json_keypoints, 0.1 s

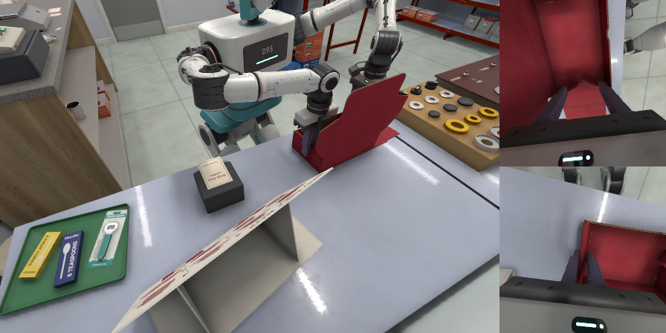R 436 -60 41, 0 -2 -100, 16 99 -2, 18. L 464 161 82, 0 0 -100, -99 17 0, 77. Base. Camera 792 -577 603, -55 41 -73, 62 78 -3
{"right": {"points": [435.6, -58.6, 160.8, 432.4, -79.2, 41.1, 438.6, -41.7, 40.5]}, "left": {"points": [463.8, 161.9, 201.8, 416.1, 169.7, 81.7, 511.8, 153.1, 81.9]}, "base": [0.0, 0.0, 0.000]}

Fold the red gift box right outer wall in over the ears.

{"right": {"points": [437.6, -58.9, 157.6, 434.9, -74.6, 38.3, 438.2, -54.6, 37.3]}, "left": {"points": [463.0, 164.7, 185.7, 414.4, 173.1, 65.8, 511.2, 156.4, 65.7]}, "base": [0.0, -0.1, 0.000]}
